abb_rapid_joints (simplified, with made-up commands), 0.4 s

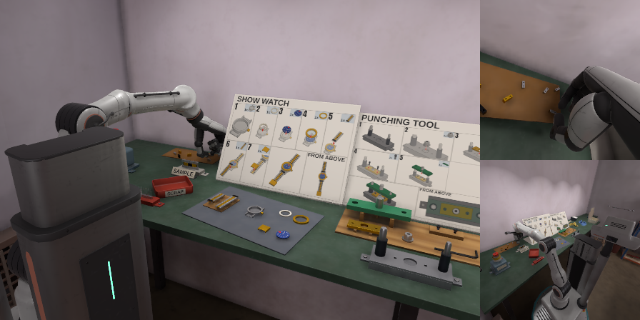R joints 85 23 73 -28 56 7, 101 -722 25, 0 0 -100, -20 -98 0, 1, tips 24 50 154, 25 83 157, 9 62 106, -14 57 94, -30 56 84. Torso joints 193. Base. Camera -793 345 539, 54 -77 -35, -82 -57 0
MoveAbsJ [85.3,23.1,73.3,-28.2,56.4,6.8], v10, fine, tool0;
g_MoveTo 1.1;
Set_thumb [24.1,50.1,154.5];
Set_index [25.4,83.4,156.6];
Set_middle [9.3,61.6,105.5];
Set_ring [-14.1,57.0,93.8];
Set_little [-30.2,55.6,84.4];
Set_torso [193.0];
Set_base [0.0,0.0,0.0];

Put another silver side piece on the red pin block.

MoveAbsJ [85.3,22.9,74.2,-28.2,55.0,7.7], v10, fine, tool0;
g_MoveTo 1.4;
Set_index [25.3,83.0,156.4];
Set_middle [9.2,61.8,105.8];
Set_ring [-14.2,57.1,93.7];
Set_little [-29.7,55.5,84.5];
Set_base [-0.1,0.0,0.0];
